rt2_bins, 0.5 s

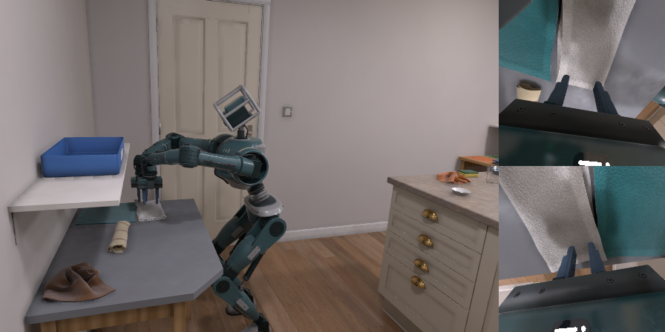R 524 -125 798, 1 2 -100, 100 2 1, 23. L 491 39 841, 0 0 -100, -100 -2 0, 46. Base. Camera 567 1673 1426, -32 -92 -24, -95 32 4

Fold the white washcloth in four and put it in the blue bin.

0 122 133 144 133 128 166 176 108 122 123 123 128 167 147 128 128 128
